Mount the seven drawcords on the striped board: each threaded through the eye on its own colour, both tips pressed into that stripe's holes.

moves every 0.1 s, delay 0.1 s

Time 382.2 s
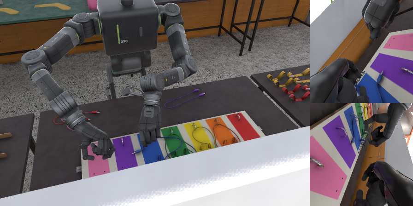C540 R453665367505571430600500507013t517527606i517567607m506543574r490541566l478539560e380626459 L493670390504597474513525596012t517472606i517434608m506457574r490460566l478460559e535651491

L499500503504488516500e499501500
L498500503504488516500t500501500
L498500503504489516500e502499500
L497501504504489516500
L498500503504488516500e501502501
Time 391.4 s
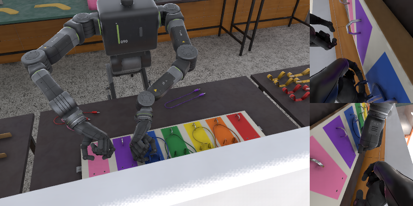C540 R453665367505571430600500507013t517527606i517567607m506543574r490541566l478539560e380626459 L496677377555551434576503565000t517465606i521444609m507456565r490458559l478459553e535636485

L503508503502500501500t504482489i503518487m500499498
L503507502502500501500t504480487i504520485
Lt505479486i505521484
Lt505479487
hold
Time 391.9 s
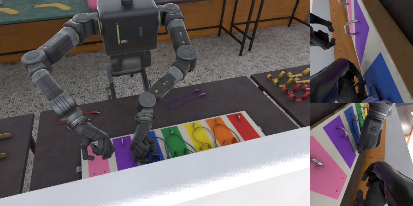C540 R453666367505571430600500507013t517527606i517567607m506543574r490541566l478539560e380626458 L496679377554554435576503565000t516464606i518444609m507455563r490457556l478458551e535636485

hold
L502501502
L501499502500500500500t504484491i504517489
Lt501494497i501506497
Lt500501500i500499500
Lt500502500
Lt500503500i500498500
Lt500503500i500497500
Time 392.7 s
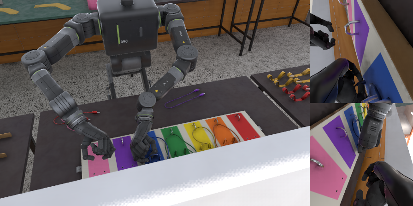C540 R453665367505571430600500507013t517527606i517567607m506543574r490541566l478539560e380626459 L496679378554554435576503565002t516466606i518442609m507455563r490457556l478458551e536636485

Lt500506500i499493499m500501502r500501501l500501501
Lt501505500i499492499m500501505r500500503l500500503
Lt501503500i499495499m500502507r500502506l500501504
Lm500501507r500501503l501503504
L499497503m500500506r500503504l501502505
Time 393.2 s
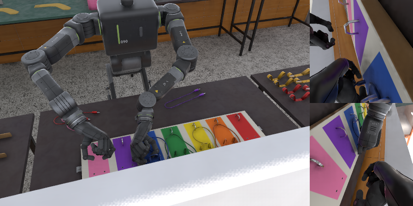C540 R453665367505571430600500507013t517527606i517567607m506543574r490541566l478539560e380626459 L496679378554554435576503565010t517471606i517435608m507457570r490459561l478460555e536636485

L494490509r500501505
R501498503500501500500 L489481517
R501498512502504498500 L488466521500499501500m499500501r500500502l500500502
R502497523505508496500 L492457523501498501500r500500501e514478499
R502497533508512495500 L500463534503496503500e521480502
